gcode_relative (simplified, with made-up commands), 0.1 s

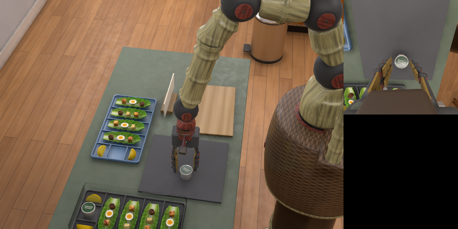R 449 184 928, 0 -1 -100, -96 -27 1, 56. Base. Camera 47 1314 2316, 27 -67 -69, -93 -37 -1

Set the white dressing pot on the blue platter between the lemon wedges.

G91 G1 X-0.1 Y-0.2 Z-4.5
